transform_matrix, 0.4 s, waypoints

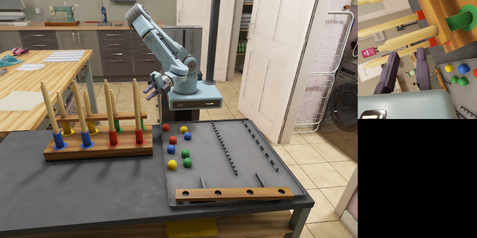R 494 -228 1046, 57 -74 -37, -29 25 -93, 30. Base. Camera 1456 -220 1478, -86 11 -49, 12 99 1
matrix: -0.774 -0.285 0.566 0.494 -0.630 0.248 -0.736 -0.228 0.070 -0.926 -0.372 1.046; gripper: 0.030
base: 0.000 0.000 0.000

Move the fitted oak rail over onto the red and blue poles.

matrix: -0.847 -0.008 0.531 0.501 -0.531 -0.003 -0.847 -0.221 0.008 -1.000 -0.002 0.969; gripper: 0.029
